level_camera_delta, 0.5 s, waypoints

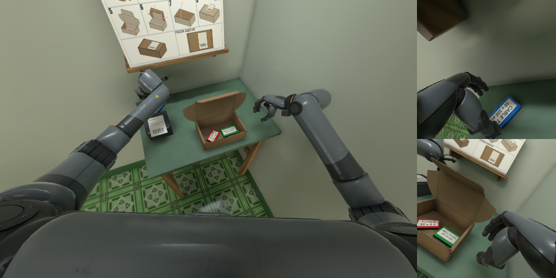R 235 507 446, -25 97 4, -40 -14 91, 36, tips 17 20 124, 26 73 125, 6 73 124, -13 40 67. L -309 564 597, 0 100 9, 81 5 -58, 75, tips 17 0 123, 28 -92 125, 6 -92 125, -13 -40 66. Base. Head 2 58. Camera 1446, 0 85 53, 100 0 0

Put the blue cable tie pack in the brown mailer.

R500500500500500500501t500500500i501500500m500500500r500500500 L501567499501498500501t500501500i500500500m500500500r500500500 B500500500 E499500
